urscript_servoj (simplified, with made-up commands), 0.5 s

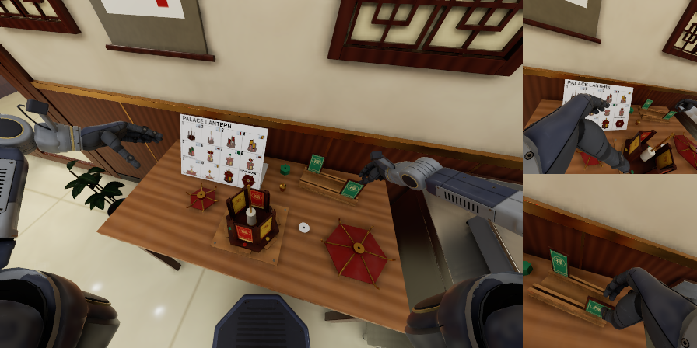R joints 71 89 -116 86 64 -28 67, 552 -390 182, 13 28 -95, 90 -44 -1, 18, tips 15 31 124, 23 63 125, 7 64 126, -10 40 66, -22 39 59. L joints 76 67 -58 79 111 -81 8, 489 323 389, -11 -78 -62, -99 14 0, 96, tips 15 12 123, 21 -106 124, 4 -106 125, -13 -107 122, -28 -104 102. Torso joints 645. Base. Camera 110 1 741, 64 0 -77, 1 -100 0
right: servoj([1.2459, 1.5454, -2.0198, 1.5041, 1.1148, -0.4883, 1.1613])
right: rq_move(208)
right: set_thumb([0.015, 0.031, 0.124])
right: set_index([0.023, 0.063, 0.125])
right: set_middle([0.007, 0.064, 0.126])
right: set_ring([-0.010, 0.040, 0.066])
right: set_little([-0.022, 0.039, 0.059])
left: servoj([1.3298, 1.1652, -1.0208, 1.3865, 1.9404, -1.4190, 0.1384])
left: rq_move(0)
left: set_thumb([0.015, 0.012, 0.123])
left: set_index([0.021, -0.106, 0.124])
left: set_middle([0.004, -0.106, 0.125])
left: set_ring([-0.013, -0.107, 0.122])
left: set_little([-0.028, -0.104, 0.102])
set_torso([0.645])
set_base([0.000, 0.000, 0.0000])

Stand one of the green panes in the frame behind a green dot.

right: servoj([1.2054, 1.4724, -2.0345, 1.4302, 1.0780, -0.4521, 1.1379])
right: rq_move(207)
set_base([0.000, 0.000, 0.0001])
